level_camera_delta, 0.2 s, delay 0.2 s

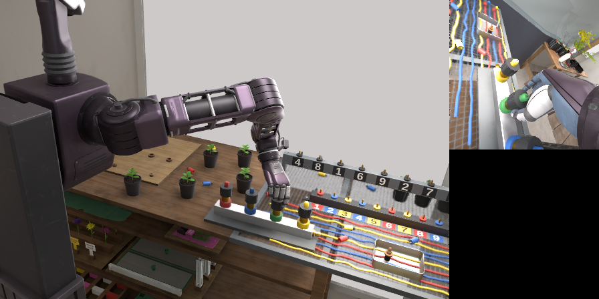R 189 659 991, 0 100 0, 42 0 -91, 28, tips 13 11 104, 12 68 106, 5 36 62, -9 34 56, -18 32 50. Base. Camera 773, 2 45 89, 100 -5 0

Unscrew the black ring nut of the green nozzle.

R500500500500498500493t500505500i500495500m500500500r500500500l500500500 B500500500
